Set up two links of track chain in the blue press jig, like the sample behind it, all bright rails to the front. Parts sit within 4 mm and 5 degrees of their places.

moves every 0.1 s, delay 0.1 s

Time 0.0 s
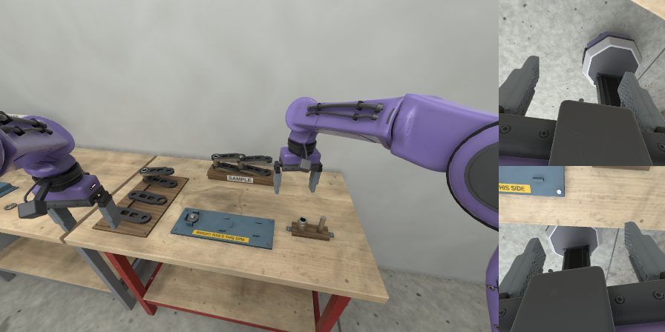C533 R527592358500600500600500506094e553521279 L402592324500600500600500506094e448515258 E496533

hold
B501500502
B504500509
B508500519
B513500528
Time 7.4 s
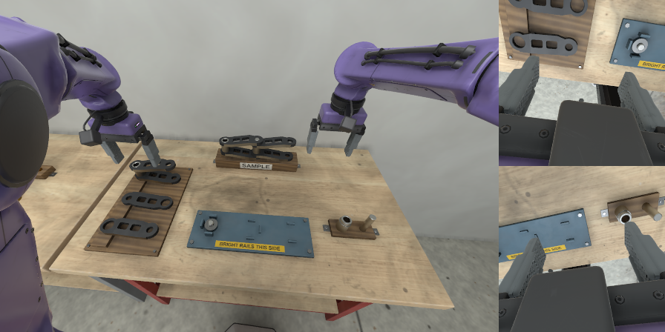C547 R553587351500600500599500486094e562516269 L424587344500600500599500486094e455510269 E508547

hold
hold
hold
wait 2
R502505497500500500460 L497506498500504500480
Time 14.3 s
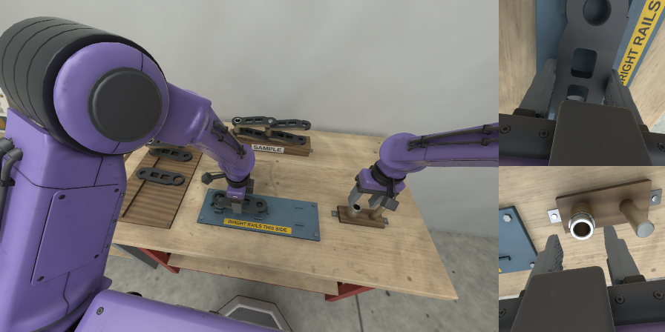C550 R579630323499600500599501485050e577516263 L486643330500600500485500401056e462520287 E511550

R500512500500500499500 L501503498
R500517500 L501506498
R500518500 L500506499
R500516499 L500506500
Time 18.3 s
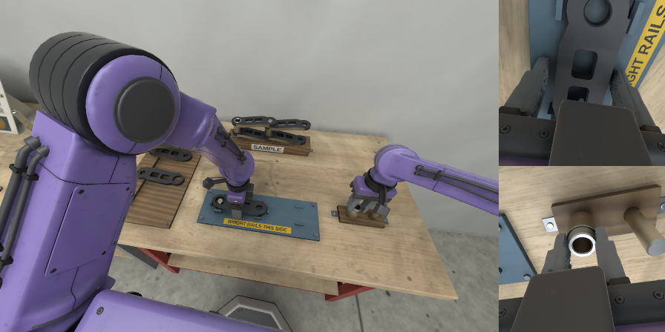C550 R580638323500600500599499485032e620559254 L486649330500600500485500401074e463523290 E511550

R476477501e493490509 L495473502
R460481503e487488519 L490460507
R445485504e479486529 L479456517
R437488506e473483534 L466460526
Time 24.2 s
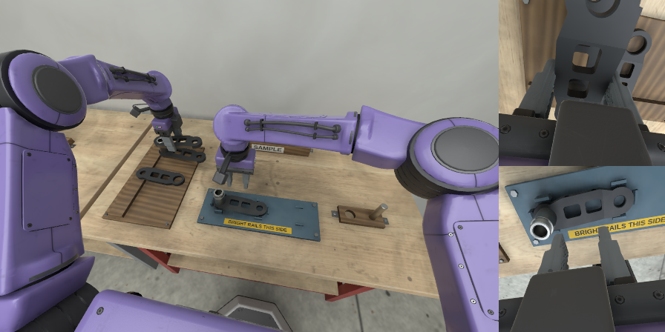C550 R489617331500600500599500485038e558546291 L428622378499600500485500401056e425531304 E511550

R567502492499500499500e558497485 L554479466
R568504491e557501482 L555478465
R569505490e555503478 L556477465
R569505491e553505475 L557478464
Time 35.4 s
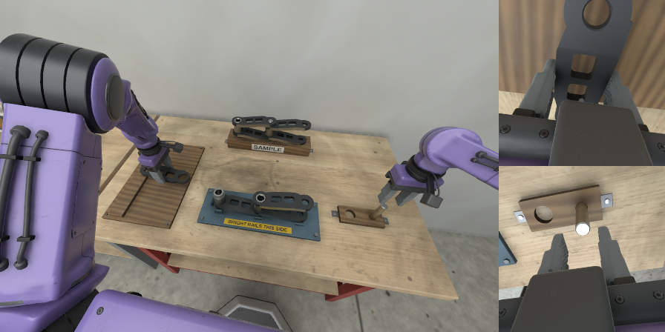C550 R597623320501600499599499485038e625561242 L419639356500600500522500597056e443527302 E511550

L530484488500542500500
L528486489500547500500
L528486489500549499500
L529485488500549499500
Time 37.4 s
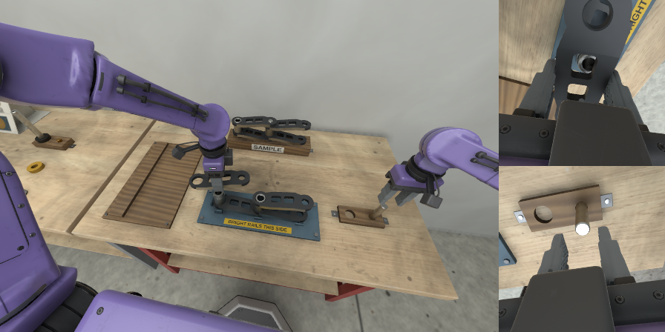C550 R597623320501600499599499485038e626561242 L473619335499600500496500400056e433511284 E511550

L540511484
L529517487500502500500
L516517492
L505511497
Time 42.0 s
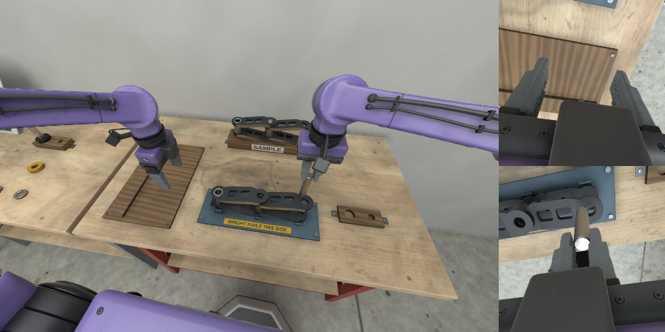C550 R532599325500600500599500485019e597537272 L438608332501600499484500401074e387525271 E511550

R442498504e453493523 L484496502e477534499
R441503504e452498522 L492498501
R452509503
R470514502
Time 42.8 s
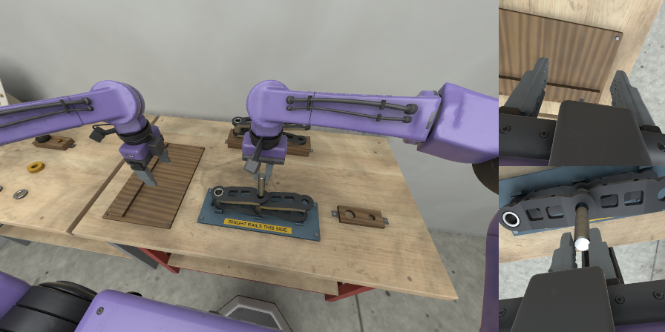C550 R503603327500600500599500485019e574536283 L431606333500600500485500401074e376540271 E511550

hold
R500503500
R500506501
R501509501
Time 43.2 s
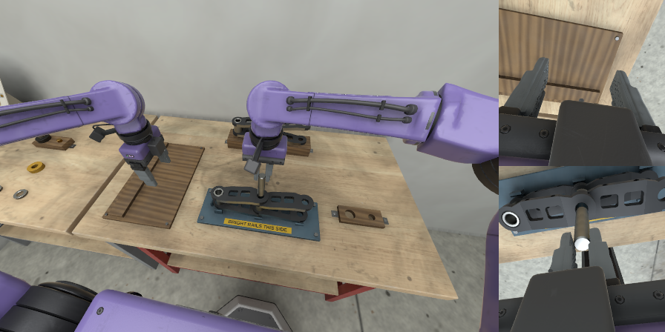C550 R503603327500600500599500485019e574536283 L431606333500600500485500401074e376540271 E511550

R500510500
R500510499
R500510499
R500510500e502508504
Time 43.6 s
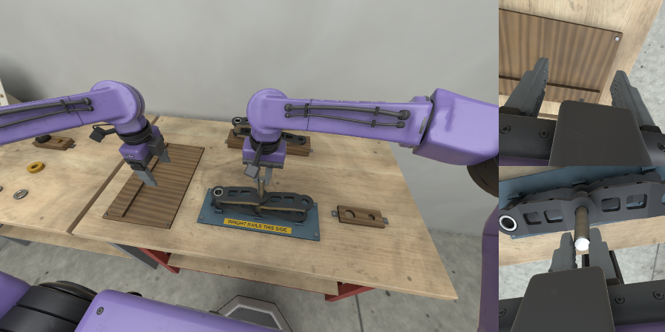C550 R503606327500600500599500485019e574537284 L431606333500600500485500401074e376540271 E511550

R500512500e502509504
R500516500
R500522500
R500525499
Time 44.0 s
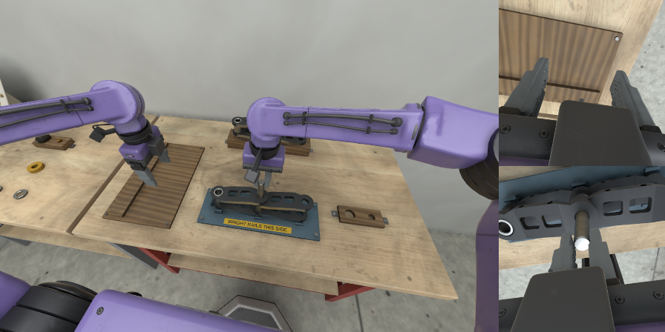C550 R503611327500600500599500485019e574540286 L431606333500600500485500401074e376540271 E511550

R501525499
R501522500
R501519500e501511505
R500516500
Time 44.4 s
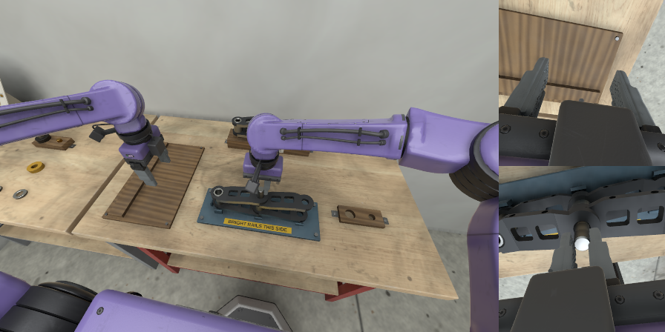C550 R503620327500600500599500485019e574543287 L431606333500600500485500401074e376540271 E511550

R500512500
R500510499
R500508499
R500505500
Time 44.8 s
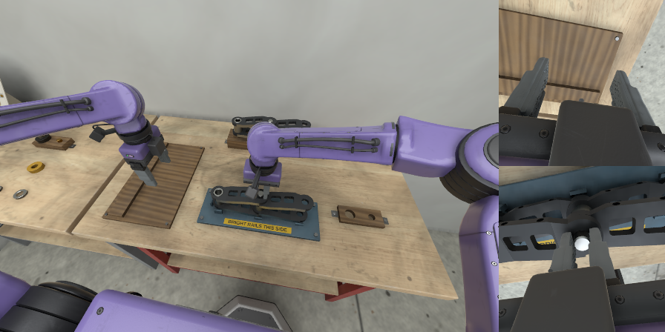C550 R503626327500600500599500485019e574546289 L431606333500600500485500401074e376540271 E511550

R500503500499500500519
R500502500
R501500500
R502497500
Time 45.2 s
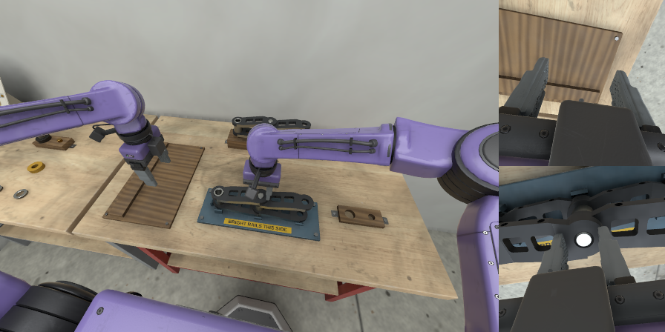C550 R503627328500600500599500485038e573547289 L431606333500600500485500401074e376540271 E511550

R502493500
R500489500 L500499500
R499487499
R499491499
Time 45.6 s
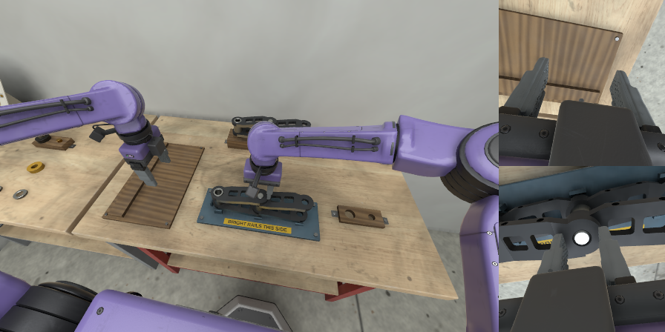C550 R503625327500600499599500485038e573545288 L431606333500600500485500401074e375540271 E511550

hold
R501499500
hold
hold
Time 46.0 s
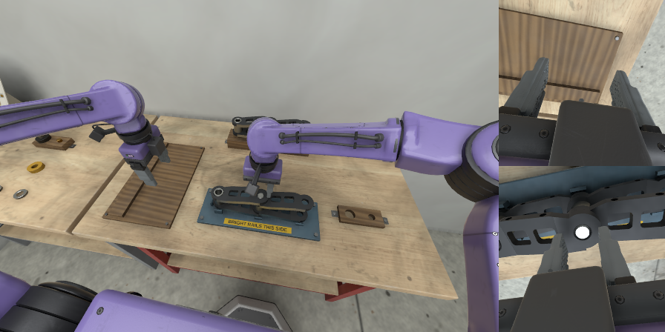C550 R503623327500600499599500485038e574544288 L431606333500600500485500401074e376540271 E511550

R504496498e507500498
R511491495e513497495
R522482491e524491488
R532474486501500500500e531485480
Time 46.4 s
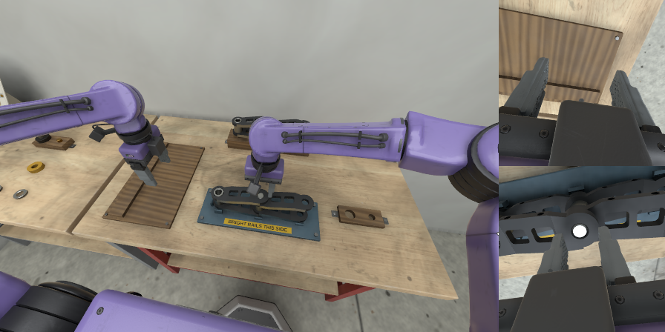C550 R505621327499600499599500485038e576544287 L431606333500600500485500401074e376540271 E511550

R537468483e536483475
R538467483e535484473
R530473486e526488478
R521482491e517492484
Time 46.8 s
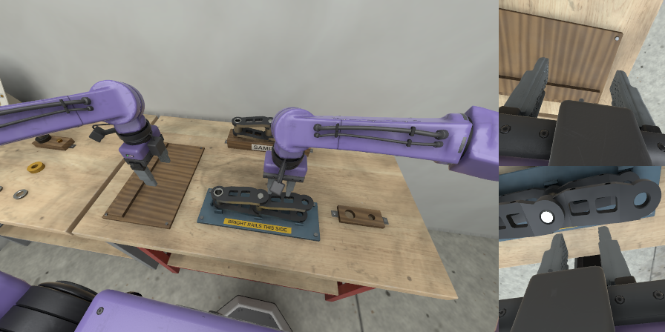C550 R515612322499600501599501485038e588538279 L430606333500600500485500401074e376540271 E511550

R510491495e508497492
hold
R501499500
hold
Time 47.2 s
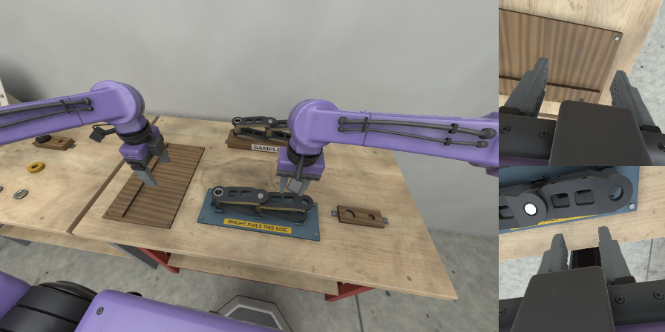C550 R522606319499600501599501485038e593537275 L431606333500600500485500401074e376540271 E511550

hold
hold
hold
hold
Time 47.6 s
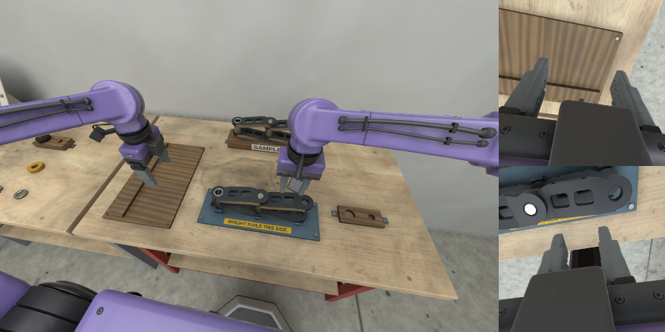C550 R522606319499600500599501485038e592537275 L431606333500600500485500401074e376540271 E511550

hold
hold
hold
hold
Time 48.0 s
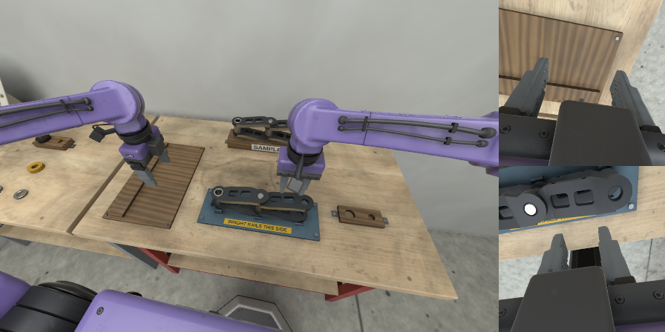C550 R522606319499600500599501485038e592537275 L431606333500600500485500401074e376540271 E511550

done
